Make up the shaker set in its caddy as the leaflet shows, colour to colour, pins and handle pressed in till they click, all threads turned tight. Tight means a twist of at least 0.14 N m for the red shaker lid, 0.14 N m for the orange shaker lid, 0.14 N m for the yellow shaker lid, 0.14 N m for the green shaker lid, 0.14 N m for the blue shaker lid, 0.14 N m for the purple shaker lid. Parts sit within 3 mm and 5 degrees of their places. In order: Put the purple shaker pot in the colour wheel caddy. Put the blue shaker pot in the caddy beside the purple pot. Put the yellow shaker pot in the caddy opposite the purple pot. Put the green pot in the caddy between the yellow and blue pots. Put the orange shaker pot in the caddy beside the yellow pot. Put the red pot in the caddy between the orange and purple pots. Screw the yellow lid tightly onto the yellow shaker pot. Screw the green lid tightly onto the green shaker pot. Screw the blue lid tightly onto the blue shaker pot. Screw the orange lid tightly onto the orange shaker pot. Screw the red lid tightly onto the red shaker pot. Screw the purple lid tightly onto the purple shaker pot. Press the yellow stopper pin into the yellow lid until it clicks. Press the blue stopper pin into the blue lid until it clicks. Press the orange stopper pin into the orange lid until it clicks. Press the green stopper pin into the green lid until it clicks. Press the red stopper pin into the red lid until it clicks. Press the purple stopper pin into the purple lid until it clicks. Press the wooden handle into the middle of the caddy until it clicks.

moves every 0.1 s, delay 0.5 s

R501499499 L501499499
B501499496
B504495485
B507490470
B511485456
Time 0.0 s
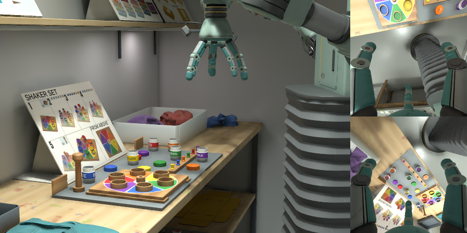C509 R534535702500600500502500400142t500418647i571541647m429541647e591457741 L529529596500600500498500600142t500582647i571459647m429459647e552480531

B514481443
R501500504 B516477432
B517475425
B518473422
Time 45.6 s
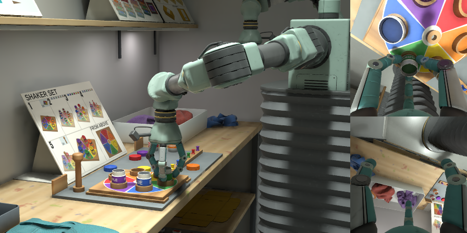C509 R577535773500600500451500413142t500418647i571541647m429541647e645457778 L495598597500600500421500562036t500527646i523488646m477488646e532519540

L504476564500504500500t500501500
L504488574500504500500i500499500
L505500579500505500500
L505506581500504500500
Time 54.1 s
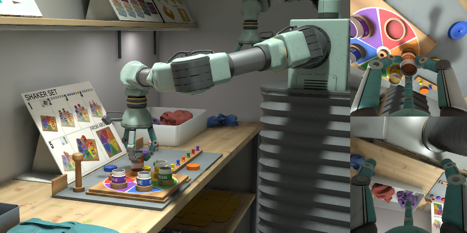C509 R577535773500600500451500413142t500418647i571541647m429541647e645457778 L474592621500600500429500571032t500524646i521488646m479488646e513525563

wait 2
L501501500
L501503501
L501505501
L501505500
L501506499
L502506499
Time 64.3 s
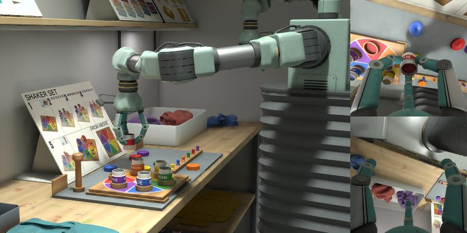C509 R577535773500600500451500413142t500418647i571541647m429541647e645457778 L465582636500600501461499592032t500524646i521488646m479488646e505520577

L499514490
L501508497
hold
hold
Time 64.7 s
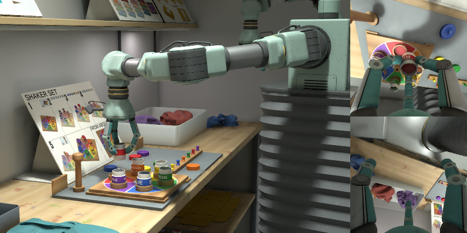C509 R577535773500600500450500413142t500418647i571541647m429541647e645457778 L461585614500600500461500592032t500524646i521488646m479488646e511520565

hold
hold
hold
hold
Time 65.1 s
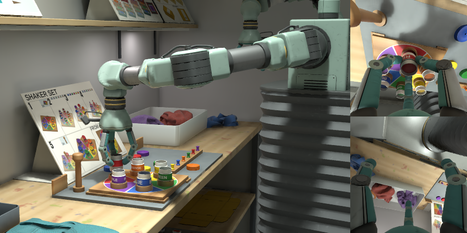C509 R577535773500600500451500413142t500418647i571541647m429541647e645457778 L460591609500600500461500592032t500524646i521488646m479488646e512522563

L501498502
hold
hold
hold
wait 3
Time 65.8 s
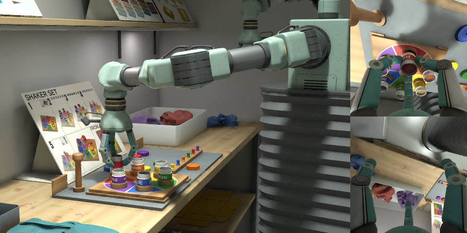C509 R577535773500600500451500413142t500418647i571541647m429541647e645457778 L460592609500600500461500592032t500524646i521488646m479488646e512522563

L501500500
L501502500
L501504500
L501505500
L501505500
L501505500
L501505500
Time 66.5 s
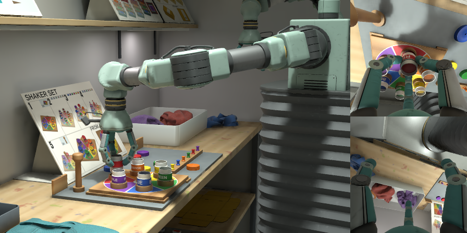C509 R577535773500600500451500413142t500418647i571541647m429541647e645457778 L460592609500600500461500592032t500524646i521488646m479488646e512522563

L502505500
L502505500
L502505500
L501505500
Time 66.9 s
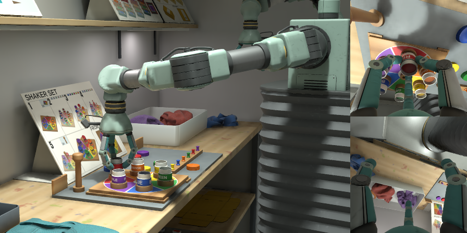C509 R577535773500600500451500413142t500418647i571541647m429541647e645457778 L460594609500600500461500592032t500524646i521488646m479488646e512523563

L501505499
L501504499
hold
hold
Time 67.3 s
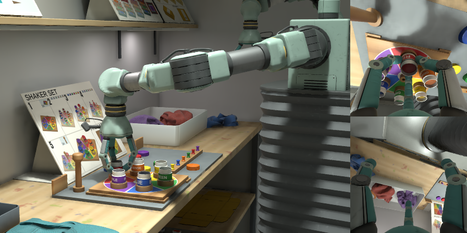C509 R577535773500600500451500413142t500418647i571541647m429541647e645457778 L460596609500600500461500592032t500524646i521488646m479488646e512524563

L501502500i485512492m516510492
hold
L501499500500500500500
hold
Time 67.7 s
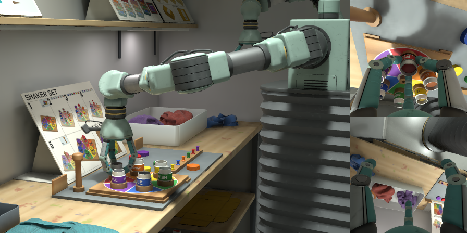C509 R577535773500600500451500413142t500418647i571541647m429541647e645457778 L460598609500600500461500592032t500524645i521488646m480488646e512525564

hold
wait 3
L501499499500499500500t500489496i487509494m513508494
L501498500500498500500t500496498i495504498m505503498
Lt500501500i501500500m499500500
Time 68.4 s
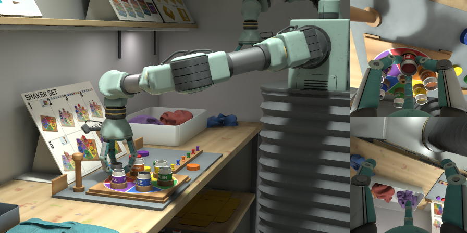C509 R577535773500600500451500413142t500418647i571541647m429541647e645457778 L460598609500600500461500592032t500524645i521489646m480488646e512525564

L502496500t500502500i502499500m498499500
L502489500t500503500i502499500m497499500
L502479501500498500500t500504500i503498500m497498500
L504465507500492500500t500507500i507496500m493496500
L509457515500483500500i506496500
L517460531500472500500t500504501
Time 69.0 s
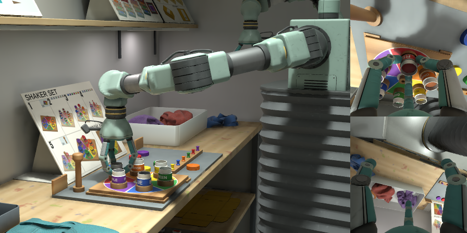C509 R577535773500600500451500413142t500418647i571541647m429541647e645457778 L460598609500600500460500591035t500526646i522488646m478487646e512525564

L524472544500463500500
L530490558500458500500m499499501
L532505562500455500500
L531519560500454499500
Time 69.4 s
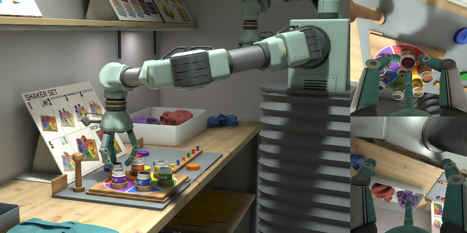C509 R577535773500600500451500413142t500418647i571541647m429541647e645457778 L460590610500600500455500589047t500532646i527485646m473485646e512523563

L527527552500454500500
L520531536500455500500
L513529522500458500500
L506522510501467500500
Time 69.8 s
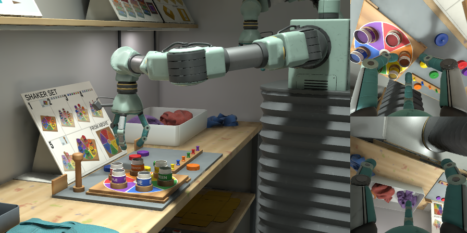C509 R577535773500600500450500413142t500418647i571541647m429541647e645457778 L468582626499600500422499563053t500535647i530483646m470483646e510521567

L503514504501476500500
L501507501
L501502499500494500500
L501500499
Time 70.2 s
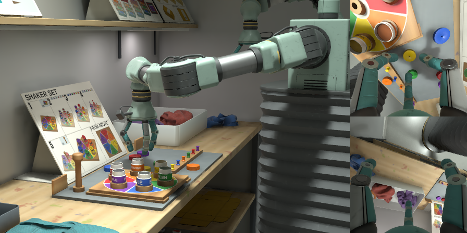C509 R577535774500600500451500413142t500418647i571541647m429541647e645457778 L476591643500600499401500514053t500535647i530483646m470482647e506529578

hold
hold
hold
hold
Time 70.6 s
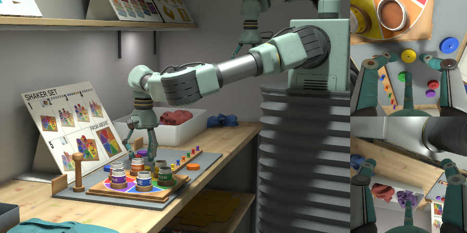C509 R577535773500600500451500413142t500418647i571541647m429541647e645457778 L477597644500600500401500487053t500535647i530483646m470482647e507535580

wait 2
L500506499
L500513499
L501521499
L501522499
L501519499
L500512500
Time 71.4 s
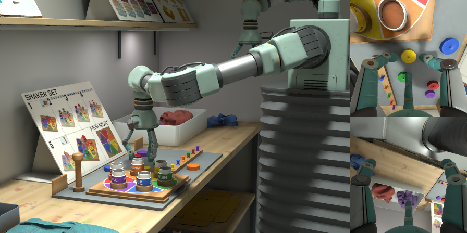C509 R577535773500600500451500413142t500418647i571541647m429541647e645457778 L477597644500600500401500486053t500535647i530483646m470482647e507535580

L501506500
hold
Lm499500500
hold
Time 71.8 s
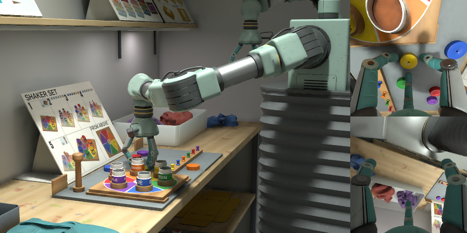C509 R577535773500600500451500413142t500418647i571541647m429541647e645457778 L477603644500600500401500486053t500535647i530483646m470482647e508538581

Lm498500500
Lt500496500i497501500m503502500
Lt500488500i491505500m509506500
Lt500488500
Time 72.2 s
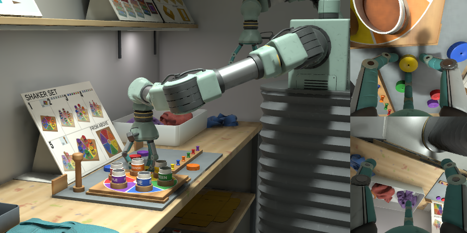C509 R577535773500600500451500413142t500418647i571541647m429541647e645457778 L477606644500600500401500486053t500535647i530483646m471483646e508540581

Lt500498500i498501500m502502500
Lt500494497i492505497m508505497
Lt500489495i486508494m514508494
L501499499t500487495i484509493m516509493
L501493499500499500500
L502484498500495500500i486508494
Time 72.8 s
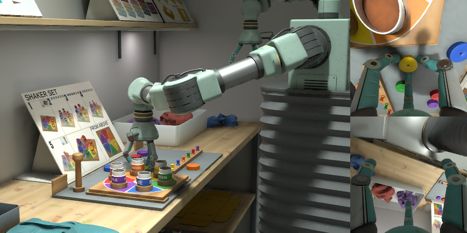C509 R577535773500600500451500413142t500418647i571541647m429541647e645457778 L477606644500600500401500486039t500526647i524486646m476486647e508540581

L503469494500482500500
L506457489500467500500
L511454478500451500500
L517457468500440500500
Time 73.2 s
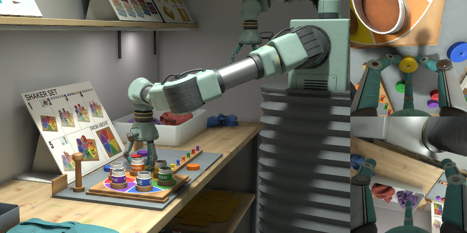C509 R577535773500600500451500413142t500418647i571541647m429541647e645457778 L477606644500600500401500486036t500525646i522487646m477487646e508540581

L523469456500434499500
L526479450500431499500
L525489451500431499500
L522495456500431500500
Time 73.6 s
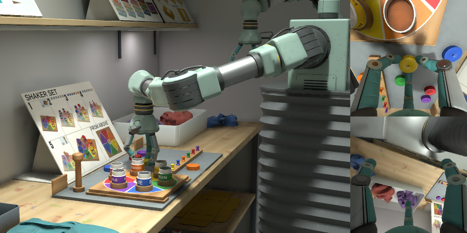C509 R577535773500600500451500413142t500418647i571541647m429541647e645457778 L478598643500600500405500469036t500525646i522487646m477487646e508537579

L517501467500433499500
L513505476500437499500e517511483
L508507486500449499500
L505506493499464500500
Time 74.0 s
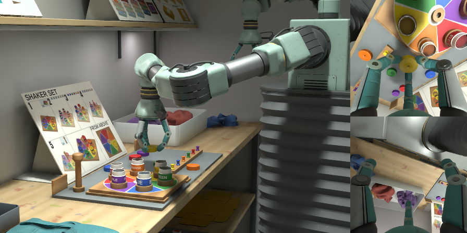C509 R577535773500600500451500413142t500418647i571541647m429541647e645457778 L484586630500600500450500413036t500525646i522487646m477486646e513534565

L503504497499480500500
hold
hold
hold
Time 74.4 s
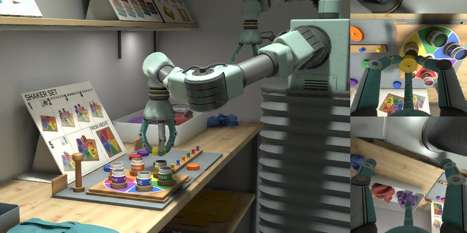C509 R577535773500600500450500413142t500418647i571541647m429541647e645457778 L491586617500600501528500404036t500525646i522487646m477486646e521535554

L501498500
hold
hold
hold
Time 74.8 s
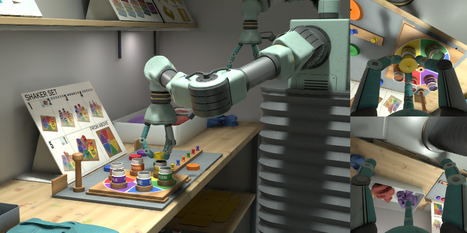C509 R577535773500600500451500413142t500418647i571541647m429541647e645457778 L492588615500600500557500418036t500525646i522487646m477486646e523538553

L501499500m514510494
L501501500
L501504500
L502506500
L502506501
L502505500
L501504500
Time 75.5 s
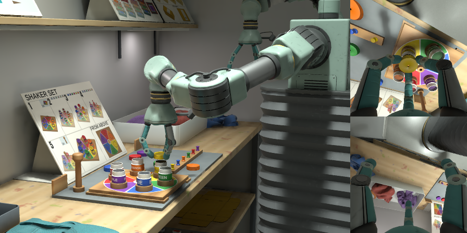C509 R577535773500600500451500413142t500418647i571541647m429541647e645457778 L492588615500600500557500418036t500525646i522487646m477487646e523537553

L501504500
L501504500
L501504500
L501504500
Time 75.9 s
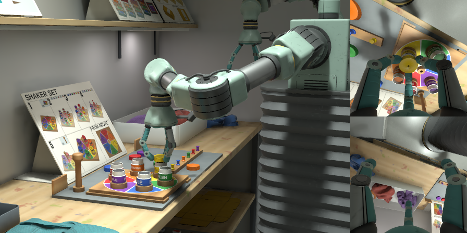C509 R577535773500600500451500413142t500418647i571541647m429541647e645457778 L492590616500600500557500418036t500525646i522487646m477487646e524538553

L501504500
L501505500
L501499500
hold
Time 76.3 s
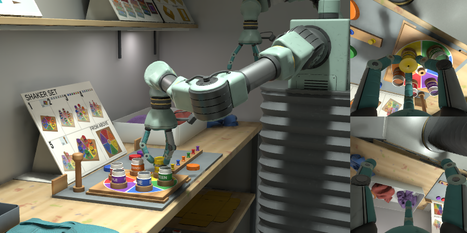C509 R577535773500600500451500413142t500418647i571541647m429541647e645457778 L492592616500600500557499418036t500525646i522487646m477487646e524539553

hold
hold
L501499500
hold
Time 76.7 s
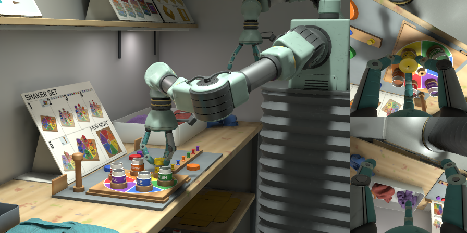C509 R577535773500600500451500413142t500418647i571541647m429541647e645457778 L492593615500600500557500418036t500525646i522487646m477487646e524540553

L501500500501503500500t500485494i481511491m520512490
L501503500501514500500t500478489i473516484m528517483
L502505500501529500500t500477489i473516483
L502505499500548500500i474516484
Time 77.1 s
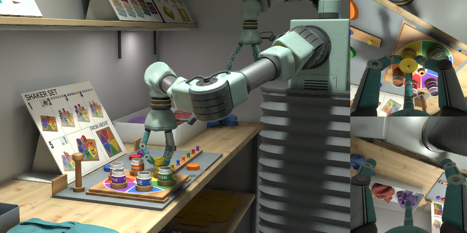C509 R577535773500600500451500413142t500418647i571541647m429541647e645457778 L492592615500600499557499418036t500525646i522487646m477487646e524540554

L501505499500563500500i473516483m529517482
L500505499500571500500
L500505499500574499500t500477489m530517482
L500504499500574499500i472516483
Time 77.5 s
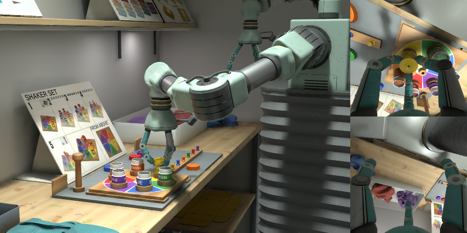C509 R577535773500600500451500413142t500418647i571541647m429541647e645457778 L492593615500600500551500414035t500525646i522488645m477488645e524540553

L500504499500574499500t500476488
L500505499500574499500
L500505500500574500500
L500504500500574500500i471516482m530518481
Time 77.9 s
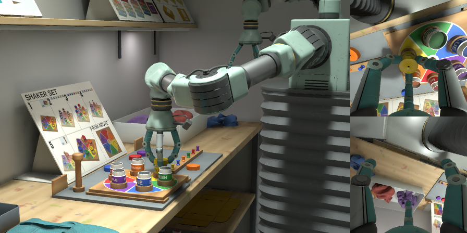C509 R577535773500600500450500413142t500418647i571541647m429541647e645457778 L492593615499600500482500402035t500525646i522488645m477488645e523536552

L500504500500574500500
L500504500500574499500
L500504501500574499500i470517481m530519480
L500504501500574499500
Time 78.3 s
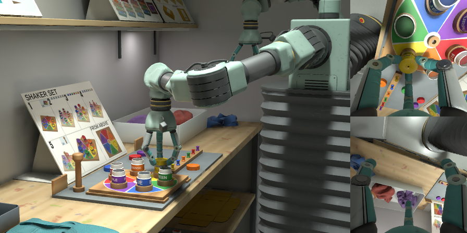C509 R577535773500600500451500413142t500418647i571541647m429541647e645457778 L491593615500600500413500450034t500524645i522488645m477487645e522532552

L501504501500574500500
L501504501500574500500
L501504501500574500500
L501504501500574500500
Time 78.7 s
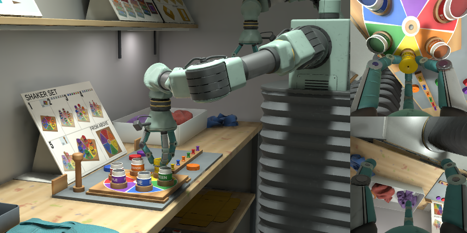C509 R577535773500600500451500413142t500418647i571541647m429541647e645457778 L491593616500600500406500534034t500524645i522488645m477487645e521529552

L502504501500574500500
L502504501500574500500t500476488i470518480m532519479
L502504501500575500500i470519480
L502504500500575500500
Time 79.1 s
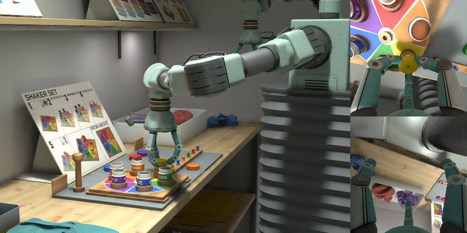C509 R577535773500600500451500413142t500418647i571541647m429541647e645457778 L491593616500600500465500594034t500524645i521487645m477487645e521526552

L502504500500575500500m533519479
L502504500500574500500
L502504500500570500500
L502504500501560500500
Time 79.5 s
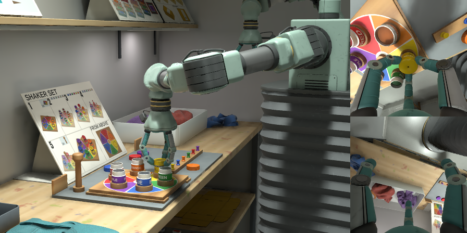C509 R577535773500600500451500413142t500418647i571541647m429541647e645457778 L491593616500600500548500588034t500524645i521487645m476487645e520524553

L502504499501545500500
L502504500500526500500
L501504500500512500500
hold
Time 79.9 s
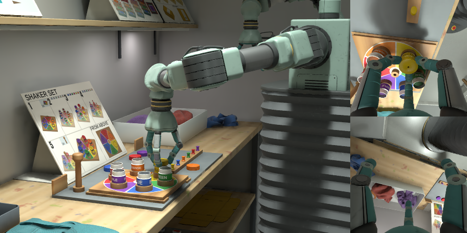C509 R577535773500600500451500413142t500418647i571541647m429541647e645457778 L492593616500600500598500520034t500524645i521487645m476487645e519522553

hold
hold
L501501500t500484493i480513489m523513488
L501499500t500496499i495503498m506503498
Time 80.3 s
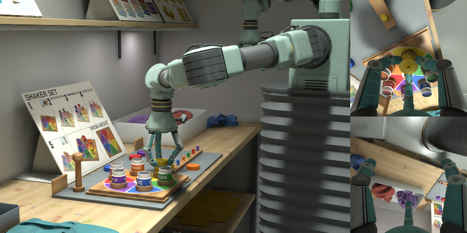C509 R577535773500600500451500413142t500418647i571541647m429541647e645457778 L492593616500600500596500471034t500524645i521487645m476487645e520521552

L501499500500499500500t500501500i501500500m499500500
L501499500500498500500t500502500i502499500m498499500
L501499500500497500500t500503500i502499500m498499500
L501499499501495500500i502499500m498499500
L501497499501486500500m499499500
L500496499500474500500i501499500
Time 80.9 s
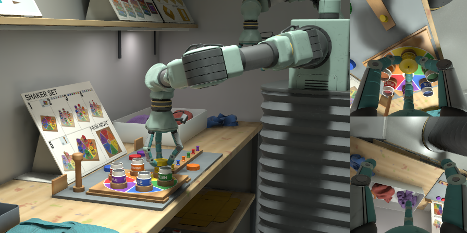C509 R577535773500600500451500413142t500418647i571541647m429541647e645457778 L492593616500600500595500469036t500525645i521487645m476487645e519521553

L500495499500457500500t500502500i503499500
L500495499500443500500t500503501i503498501m499499501
L500496499500433500500t500503501i503499501
L500497500500430500500i502499501m499499501
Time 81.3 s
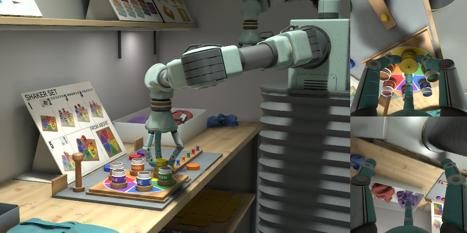C509 R577535773500600500451500413142t500418647i571541647m429541647e645457778 L492593616500600500596500472042t500528646i524486645m473486646e519521553

L501498500500429500500t500502500
L501499500500429500500
L501499500500429500500
L501499500500429500500i501500500
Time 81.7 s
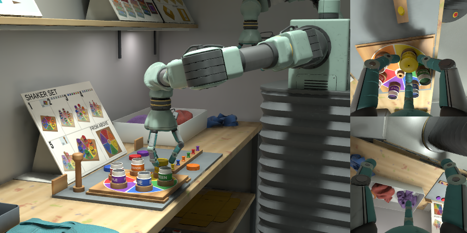C509 R577535773500600500451500413142t500418647i571541647m429541647e645457778 L491592616500600500599500515045t500530646i526485645m472485646e520521552

L501499500500429500500e499503502
L501498500500429500500
L502498500500429500500
L502498499499429500500
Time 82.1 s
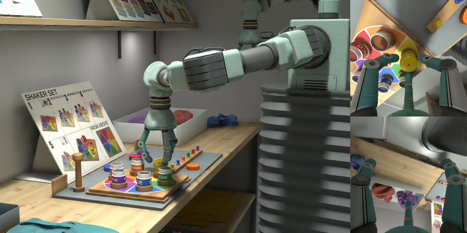C509 R577535773500600500451500413142t500418647i571541647m429541647e645457778 L491592616500600500555500583049t500533646i528484646m471484647e520523552

L502499500499430500500
L501499500500430500500
L501499500500429500500
L501499500500429500500
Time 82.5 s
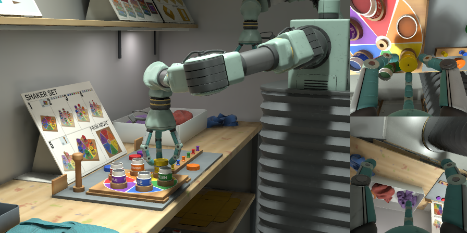C509 R577535773500600500451500413142t500418647i571541647m429541647e645457778 L491592616500600500475500597050t500533646i528484646m471484647e521525552

L501499500500429500500
L501499500499429500500
L501499500499429500500
L501499500499429500500
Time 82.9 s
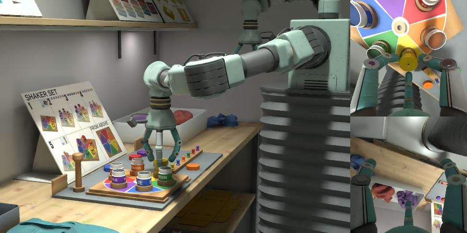C509 R577535773500600500451500413142t500418647i571541647m429541647e645457778 L491592616500600500411500546050t500533646i529484646m471484647e521527552

L501499500500429500500
L501499500500429501500
L501499499500429500500
L501498499500432500500
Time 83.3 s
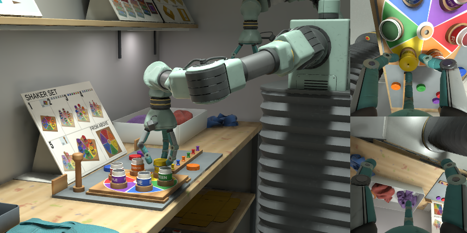C509 R577535773500600500451500413142t500418647i571541647m429541647e645457778 L491592616500600500407500465050t500533646i529484646m471484647e522530552

L501498499500441500500
L501499500500454500500
L501499500500472500500
L501499500
